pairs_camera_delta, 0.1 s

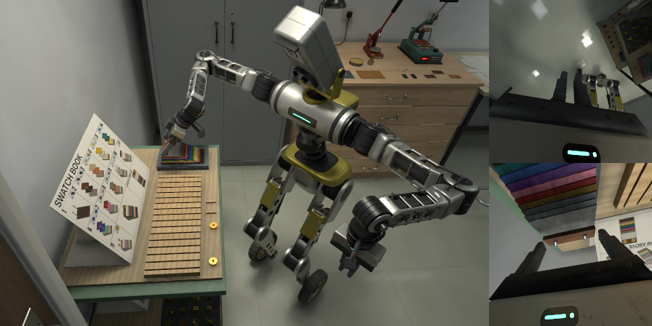R -310 -72 1318, -61 63 48, 8 65 -75, 101. L 257 265 844, -5 76 65, -71 -48 51, 14. Base. Camera 915, 5 -76 -65

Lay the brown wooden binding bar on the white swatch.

R: position x=+0 y=+0 z=+0 grip=+9 | L: position x=+0 y=+0 z=+0 | base forward=+0 left=+0 turn_left=+0.0
